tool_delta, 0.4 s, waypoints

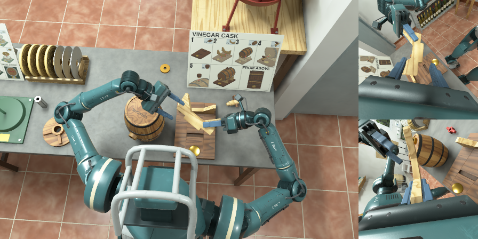R 107 1093 397, -91 41 3, 37 79 48, 18. L -14 1049 439, 75 62 -24, -61 50 -61, 60. Base. Camera 1377, 0 93 36, 100 0 0

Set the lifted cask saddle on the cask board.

R501516503492488468483 L499500499500500500500 B500500500
